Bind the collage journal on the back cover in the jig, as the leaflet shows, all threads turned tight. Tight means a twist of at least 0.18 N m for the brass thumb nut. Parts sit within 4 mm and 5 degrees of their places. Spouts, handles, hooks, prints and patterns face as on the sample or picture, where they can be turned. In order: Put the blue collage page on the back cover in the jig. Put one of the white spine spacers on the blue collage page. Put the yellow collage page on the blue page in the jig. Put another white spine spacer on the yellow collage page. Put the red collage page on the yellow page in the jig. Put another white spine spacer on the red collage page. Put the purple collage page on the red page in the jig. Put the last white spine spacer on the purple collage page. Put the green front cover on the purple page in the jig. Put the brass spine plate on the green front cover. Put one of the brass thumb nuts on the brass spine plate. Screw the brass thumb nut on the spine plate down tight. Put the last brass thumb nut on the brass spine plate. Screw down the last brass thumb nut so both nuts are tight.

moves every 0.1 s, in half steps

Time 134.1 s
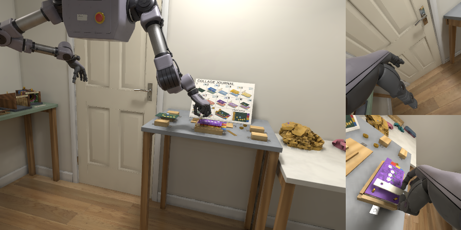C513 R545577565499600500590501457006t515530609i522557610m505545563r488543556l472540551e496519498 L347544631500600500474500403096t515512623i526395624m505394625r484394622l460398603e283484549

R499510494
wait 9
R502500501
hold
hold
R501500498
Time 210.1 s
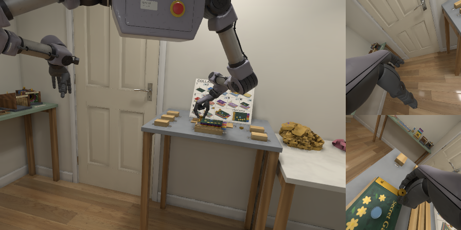C513 R547579582501600499406501535017t515531624i522564625m505564625r488541559l473538554e578517501 L381544505500600500526500403096t515512623i526395624m505394625r484394622l460398603e366484402

R500500500503616499500r500501498l500501498
R499500502502614501500r500501498l500501498
R499500502503614499500m500491497
R499500502503614499500
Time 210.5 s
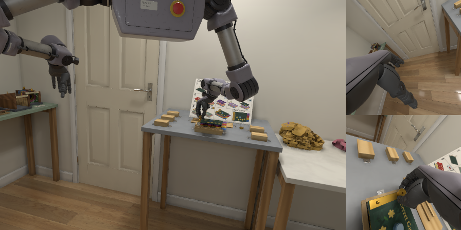C513 R547579582500600499462501592017t515531624i522564626m505563625r488542556l472539551e573522483 L381544505500600500526500403096t515512623i526395624m505394625r484394622l460398603e366484402

R501500503501614498500r500501499l500501499
R501500503501614498500
R501500503499616497500
R502500501499614497500
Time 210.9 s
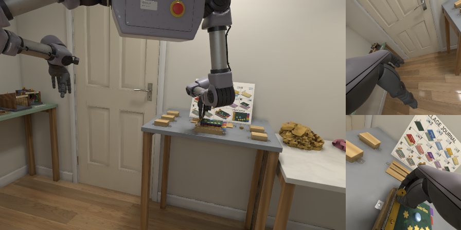C513 R546579583499600500541501591017t515531624i522563626m505563625r488543556l472540551e550530479 L380544505500600500526500403096t515512623i526395624m505394625r484394622l460398603e366484402

R502500501499614497500
R502500501499614497500
R503500502499612497500
R503498502498608499500
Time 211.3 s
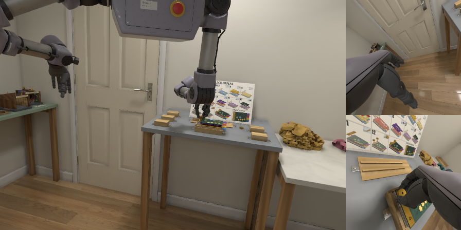C513 R547579583499600500595500532017t515531624i522563625m505563625r488543556l472540551e533532491 L380544505500600500526500403096t515512623i526395624m505394625r484394622l460398603e366484402

R502498501498598499500
R503498499498578499500t501509498i500496499m500496499
R503500499498560499500t501500500i500500501m500499500
Rt500499500i500501500m500501500
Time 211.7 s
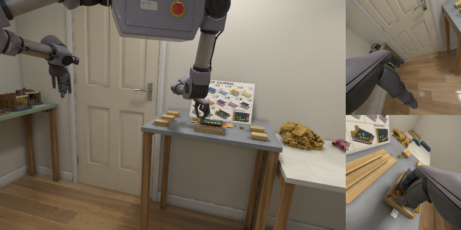C513 R547578583500600500598500481020t515529625i522564626m505563626r488543556l472540551e528528505 L381544505500600500526500403096t515512623i526395624m505394625r484394622l460398603e366484402

R503500499500492500500
R501502498500458500500t500500499i500501499m500501499
R500502500500432500500i500502500m500501500
R498502499500412500500t500497500i500505500m500504500
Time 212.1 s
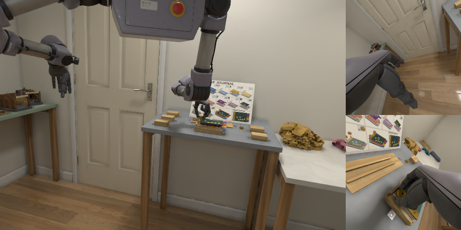C513 R547579583500600500599500514023t515527624i522566626m505565625r488543556l472540551e529530500 L381544505500600500526500403096t515512623i526395624m505394625r484394622l460398603e366484402

R499500497500396500500
R501500498500388500500t500497500
R500500500502384501500t500499500r500499503l500499502
R500500500502384501500r500498506l500499504
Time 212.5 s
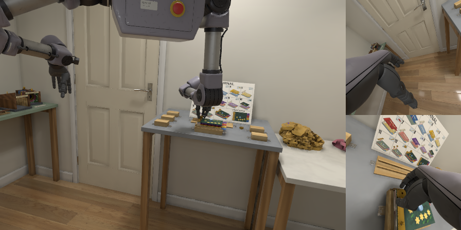C513 R547579583500600499560500580029t515525624i522569626m505568626r488542557l472540552e539532484 L381544505500600500526500403096t515512623i526395624m505394625r484394622l460398603e366484402

R499498497502386501500i500499500r500497507l500499505
R499498497502384501500r500499506l500499505
R499500497501382503500l500499504
R500498500501386503500r500500502
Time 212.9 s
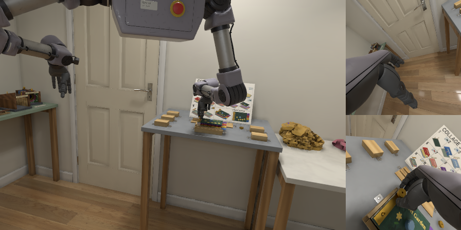C513 R547579583501600499482501598028t515525624i522568626m505568626r489540564l473538558e561528478 L381544505500600500526500403096t515512623i526395624m505394625r484394622l460398603e366484402

R502498501501384503500t499500500r500500501
R500500500501386503500
R500498500501386503500r500500501l500500501
R500496500501384503500
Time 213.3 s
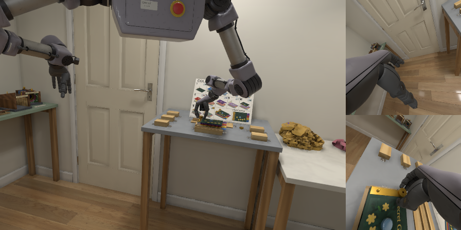C513 R547579582502600500416501555028t515525624i522568626m505568626r489540565l473538559e578519490 L381544505500600500526500403096t515512623i526395624m505394625r484394622l460398603e366484402

R502496501501382503500r500500501
R499496502498392503500
R497498501498402503500
R497498501499418502500t500504500i500496500m500496500
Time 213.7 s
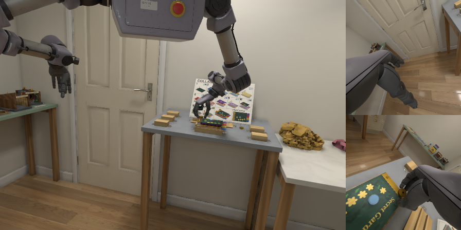C513 R547579582500600501401500485028t515525624i522568626m505568626r489540566l473538559e573517508 L381544505500600500526500403096t515512623i526395624m505394625r484394622l460398603e366484402

R497498501499438502500t500505500i499494500m500494500
R500498500498462499500t500505500
R500498500498482499500t500502500i499494500m500494500
R500500500t501503499i500497499m500497499
